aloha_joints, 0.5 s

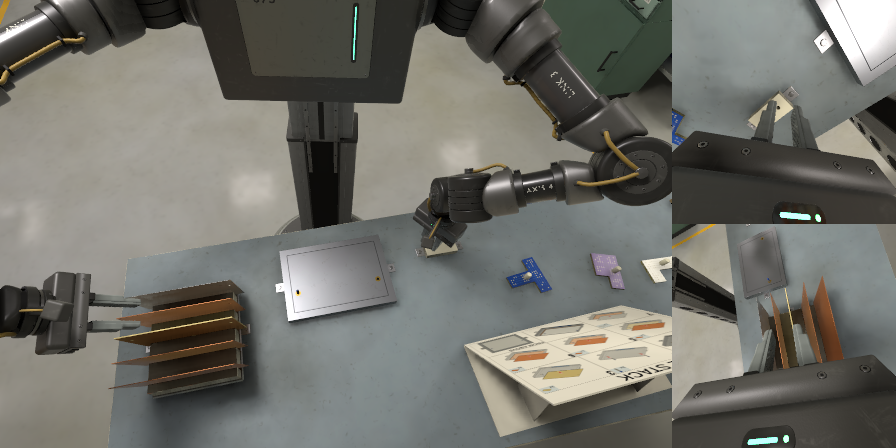R joints 89 44 -100 76 -72 40 25, 536 -287 1103, -23 58 -78, 97 21 -13, 26. L joints 70 43 -124 131 -59 -41 127, 273 288 899, 0 0 -100, -68 -73 0, 22. Torso joints 905. Base. Camera 711 63 1717, -51 -1 -86, -3 100 0
[1.230, 0.759, -2.164, 2.280, -1.038, -0.714, 2.225, 0.20, 1.558, 0.777, -1.738, 1.323, -1.258, 0.700, 0.430, 0.24, 0.905, 0.000, 0.000, 0.000]

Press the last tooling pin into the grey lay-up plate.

[1.173, 1.026, -2.153, 2.278, -0.904, -0.728, 1.883, 0.20, 1.558, 0.774, -1.742, 1.316, -1.258, 0.703, 0.425, 0.24, 0.905, 0.000, 0.000, 0.000]
